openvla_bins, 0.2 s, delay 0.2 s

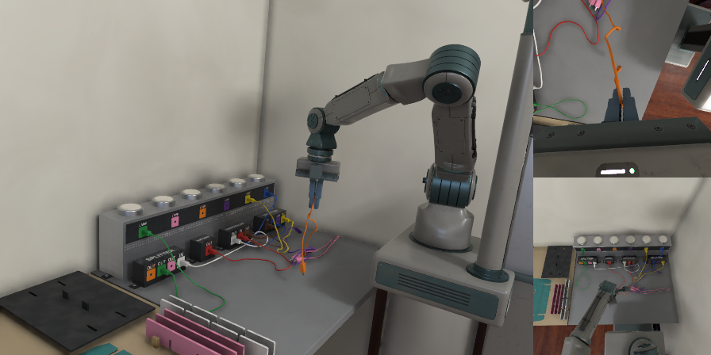R 128 71 1201, -9 97 21, 96 14 -24, 3. Camera 573, 8 -97 -22

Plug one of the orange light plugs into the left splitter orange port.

124 125 119 128 128 128 0
